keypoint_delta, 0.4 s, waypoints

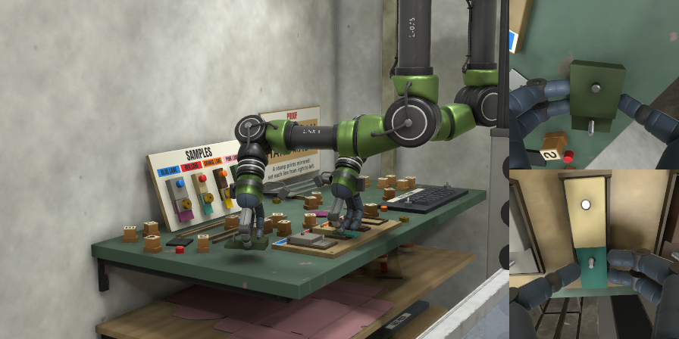R 204 410 1645, -1 100 1, 54 0 84, 26, tips 0 -22 129, 12 21 131, -12 21 131. L -15 401 1511, 0 100 3, -18 3 -98, 44, tips 0 31 129, 12 -30 130, -12 -30 131. Base. Camera 435, 0 16 99, 100 1 0

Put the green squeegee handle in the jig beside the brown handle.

R504453526497501497503501504t500498501i500502500m500502500 L519460560470499550421480516t500494498i500507498m500505498 B500500500
